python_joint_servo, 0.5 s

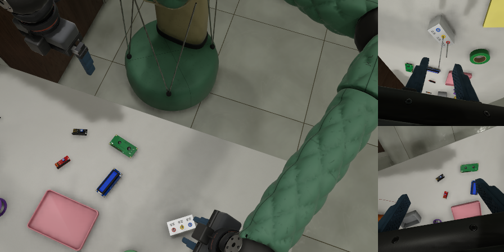R joints 112 19 -84 103 -67 97 -94, 632 110 305, 0 0 -100, 0 100 0, 110. L joints -55 121 47 80 139 -78 -86, 827 513 147, -3 -50 -87, 100 -6 0, 40. Torso joints 492. Camera 867 516 903, -33 -15 -93, -43 90 1
right.servo_j([1.952, 0.332, -1.469, 1.794, -1.174, 1.701, -1.635])
right.gripper.move(0.110)
left.servo_j([-0.957, 2.111, 0.827, 1.400, 2.424, -1.358, -1.496])
left.gripper.move(0.040)
torso.move(0.492)

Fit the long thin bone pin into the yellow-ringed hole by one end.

right.servo_j([1.951, 0.332, -1.469, 1.793, -1.174, 1.701, -1.636])
left.servo_j([-0.911, 2.117, 0.840, 1.314, 2.438, -1.469, -1.518])
